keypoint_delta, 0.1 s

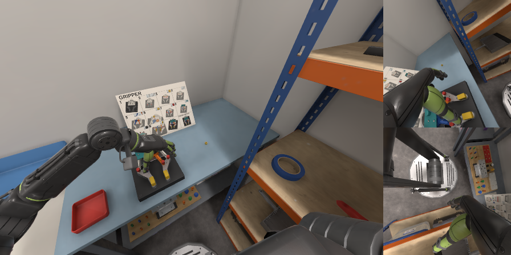R 245 681 -22, 60 76 -25, -71 65 26, 96, tips 15 -12 123, 21 106 124, 4 106 125, -13 107 122, -28 104 102. L -118 408 278, 0 100 0, -78 0 -62, 96, tips 15 12 123, 23 -106 124, 6 -106 125, -10 -40 66, -22 -39 60. Base. Head -19 41. Camera 1436, 0 66 76, 100 0 0

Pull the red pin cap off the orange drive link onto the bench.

R500500500500500500500500501 L500500500t500500500i500500500r500500500l501501500 B538481449
